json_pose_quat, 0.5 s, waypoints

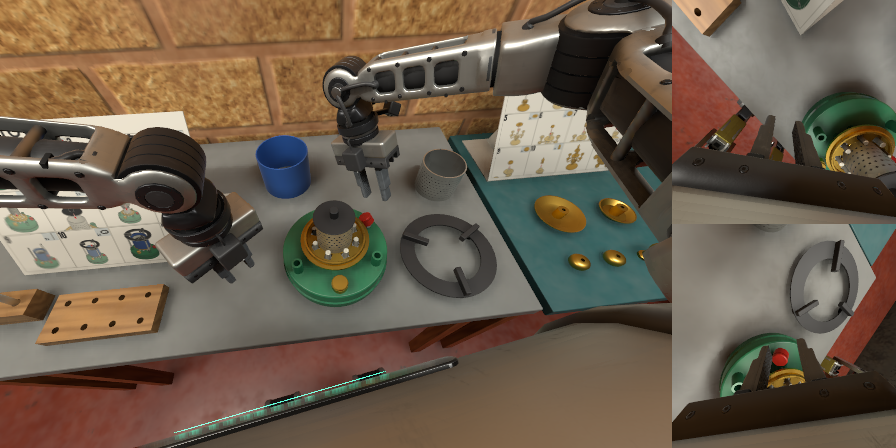R 429 -179 130, -32 -24 -92, -69 -61 40, 36. L 317 93 146, 1 0 -100, 55 -83 0, 26. Base. Head -14 55. Camera 110 -17 522, 55 -14 -82, -24 -97 0
{"right": {"position": [0.429, -0.179, 0.130], "rotation": [0.178, 0.891, -0.406, -0.099], "gripper": 0.036}, "left": {"position": [0.317, 0.093, 0.146], "rotation": [0.001, 0.958, 0.288, 0.003], "gripper": 0.026}, "base": [0.000, 0.000, 0.000], "head": [-0.242, 0.967]}

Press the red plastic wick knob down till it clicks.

{"right": {"position": [0.420, -0.144, 0.119], "rotation": [0.244, 0.822, -0.497, -0.135]}, "left": {"position": [0.305, 0.132, 0.111], "rotation": [0.001, 0.950, 0.313, 0.003]}}
